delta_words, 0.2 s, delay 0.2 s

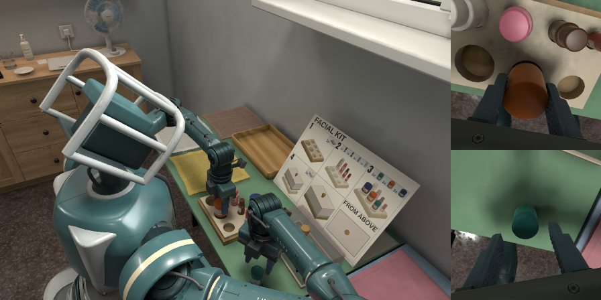R 94 742 509, 0 100 0, 82 0 -58, 51. L -8 755 732, 0 100 1, 45 1 -89, 42. Base. Camera 823, 0 59 81, 100 -1 0

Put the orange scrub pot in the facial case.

L down 7 close 4 B500500500
